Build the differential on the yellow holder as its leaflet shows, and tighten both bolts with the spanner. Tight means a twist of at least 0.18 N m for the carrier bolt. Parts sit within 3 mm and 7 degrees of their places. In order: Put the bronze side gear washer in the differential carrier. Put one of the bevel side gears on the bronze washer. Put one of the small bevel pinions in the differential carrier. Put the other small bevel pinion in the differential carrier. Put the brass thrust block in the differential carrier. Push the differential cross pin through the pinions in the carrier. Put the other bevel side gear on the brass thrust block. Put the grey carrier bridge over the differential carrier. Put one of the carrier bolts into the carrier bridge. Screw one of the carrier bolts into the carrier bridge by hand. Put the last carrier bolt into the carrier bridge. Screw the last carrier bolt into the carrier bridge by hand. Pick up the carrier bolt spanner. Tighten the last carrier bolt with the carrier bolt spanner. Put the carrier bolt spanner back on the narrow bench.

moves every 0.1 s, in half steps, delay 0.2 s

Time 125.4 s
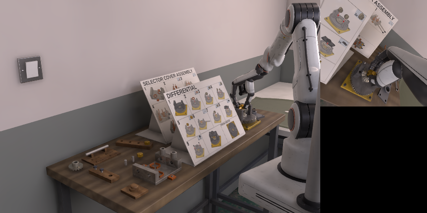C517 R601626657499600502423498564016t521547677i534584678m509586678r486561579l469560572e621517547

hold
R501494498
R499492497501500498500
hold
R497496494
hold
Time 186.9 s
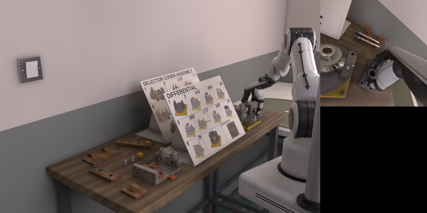C517 R624643687500600500446500584046t521533677i534600678m509600678r486557594l470556585e630539569

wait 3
Ri500499499
R500496496t500504500i500495500m500497500
Rt500510500i500490500m500491500
Rt500512500i500488500m500488500
Rt501515496i499494498m500493497r500500498l501500498
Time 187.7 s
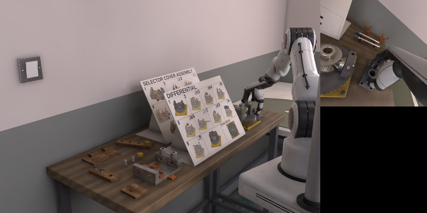C517 R624643687500600500446500584037t522537677i534595678m509596678r486557594l470556585e630539569

Rt502528491i498489496m499488494r500500496l501500496
Rt504539485i497484494m499483492r500500496
Rr500500496l501501496
Rt504538486i497481494m499480492r500500496l501501496
Rr500501496
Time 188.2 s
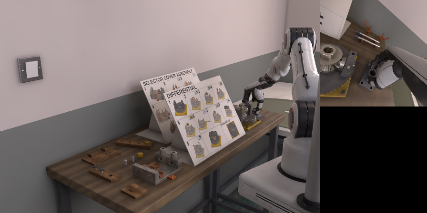C517 R624643687500600500446500584030t522542676i534592678m509594678r486557589l470556580e630539569

Rt502531489i498484495m500483493r500501496l500501497
Rt502528491i498486496m500485495r500501496l500501497
Rt502527491i498487496m500486495r500501496l500501497
Rr499501496l500501497
hold
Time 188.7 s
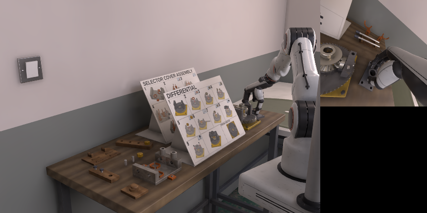C517 R624643687500600500446500584030t522541676i534592678m508594678r486558583l470558575e630539569

Rt501527492r499502498l500501498
hold
R499494497
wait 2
R499484497
R499472497
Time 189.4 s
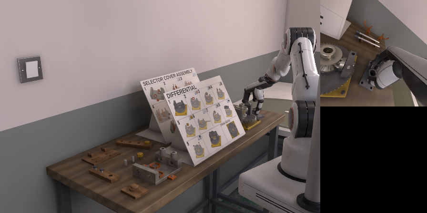C517 R624643687500600500446500584030t521541677i534592678m508594678r486560580l469559572e630539569

R500452500t502531490i498485496m500484494r500502499
R500434500t503535488i498483495m500482493
R499420497t503538486i497482494m500480492
R498416495i497482494
R498412495500502500500
